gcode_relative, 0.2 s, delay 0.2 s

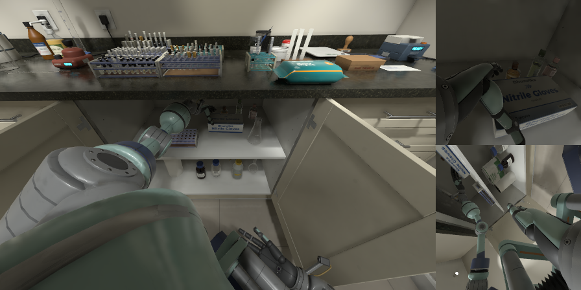R 261 68 60, -31 62 72, 0 76 -65, 29, tips 55 104 74, 27 143 97, 4 154 102, -18 145 97. L 644 630 68, 44 -49 -75, -74 -67 0, 96, tips 15 36 106, 21 -129 107, 4 -130 108, -13 -131 104. Head 45 42. Camera 103 59 557, 52 53 -68, 71 -71 -1

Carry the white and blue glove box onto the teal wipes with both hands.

T1 G91 G1 X0.0 Y0.0 Z0.0 A0.0 B0.0 C0.0 S29.6
